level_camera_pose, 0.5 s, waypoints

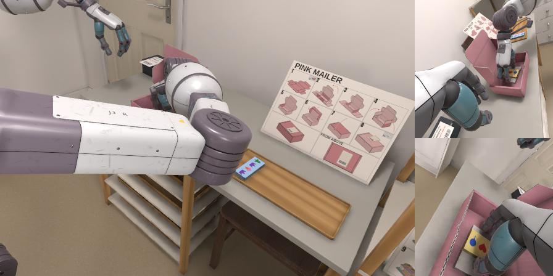R -118 597 939, 11 99 7, -58 1 81, 63, tips 21 17 153, 30 101 155, 5 98 154. L -329 417 1074, 7 100 0, -100 7 7, 25, tips 21 -36 153, 30 -81 154, 6 -81 154. Base. Camera 641, 5 60 80, 100 -9 0
R470649485511599507442501581063t500500500i500500500m500500500 L418604519507600500400507507025t500500500i500500500m500500500 B500500500

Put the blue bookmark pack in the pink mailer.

R472629474510599508438500578060i500497500
